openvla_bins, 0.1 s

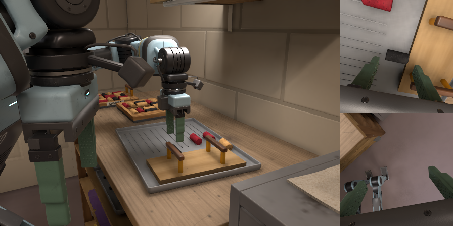R -112 81 338, 2 95 30, 3 30 -95, 110. L 14 59 815, 2 96 29, 36 27 -89, 60. Base. Camera 369, -2 -95 -30

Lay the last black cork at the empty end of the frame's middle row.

128 128 128 128 128 128 255 128 128 128 128 128 128 140 128 128 128
